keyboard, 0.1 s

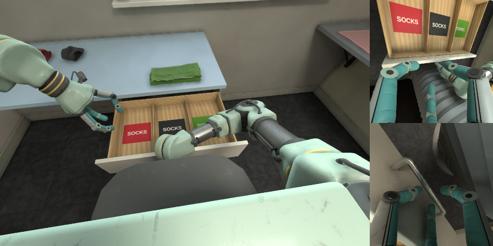R -42 635 193, -1 100 7, -79 3 -61, 43, tips 0 -30 147, 26 15 146, -25 15 146. L -241 389 279, 42 91 5, 66 -34 67, 58, tips 0 37 147, 32 -18 147, -32 -19 146. Base. Head -8 56. Camera 1365, 0 83 56, 100 0 0

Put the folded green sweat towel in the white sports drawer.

R> r17
